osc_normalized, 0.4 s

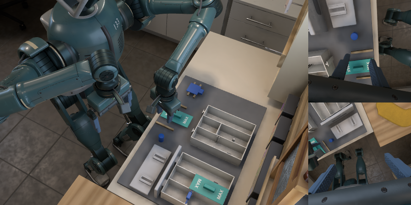R 378 -198 343, 0 0 -100, 0 -100 0, 110. L 395 18 123, 0 1 -100, -99 12 0, 44. Base. Camera 810 -496 1108, -40 43 -81, 73 68 0

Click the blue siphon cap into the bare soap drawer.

[0.000, 0.000, 0.000, 0.000, 0.000, 0.000, -1.00, 0.116, -0.209, -0.214, -0.008, -0.002, 0.492, 0.20, 0.000, 0.000, 0.000]
